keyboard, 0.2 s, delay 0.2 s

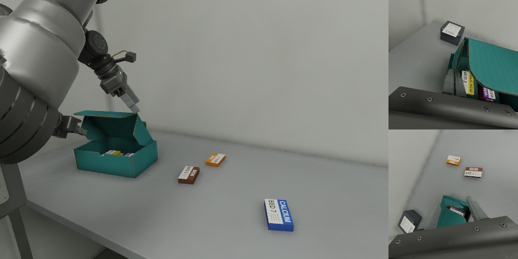R -195 156 804, 44 84 30, 19 24 -95, 62. L -420 269 893, 29 56 78, 94 -2 -34, 2. Base. Camera 403, -1 29 96, 100 4 0

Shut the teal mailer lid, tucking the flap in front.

R> a30 f4 w15 k3 e7 j9 L> x2
